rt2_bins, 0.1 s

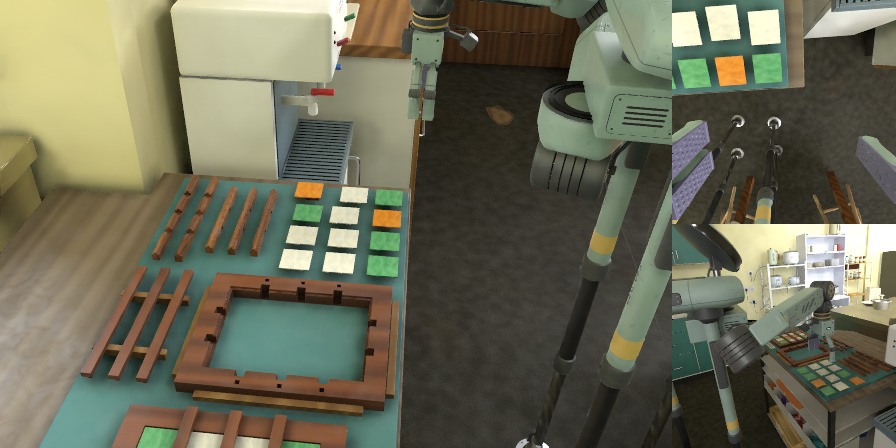R 478 -190 984, 0 0 -100, 0 -100 0, 120. Base. Camera 431 968 1557, 14 -79 -60, -98 -18 0

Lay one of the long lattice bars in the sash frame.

0 128 128 128 128 128 128 0 131 143 128
